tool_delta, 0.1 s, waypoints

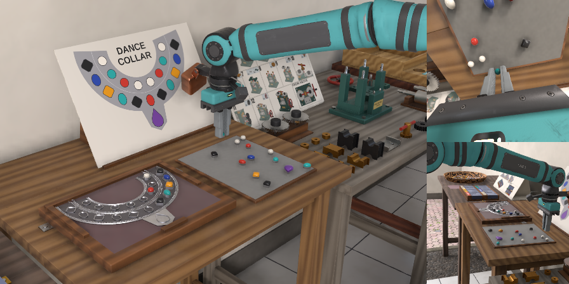R 27 586 1305, 0 100 0, -72 0 -70, 12. Camera 1450, 0 43 90, 100 -1 0

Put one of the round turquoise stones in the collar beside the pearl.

R504516487500500500488
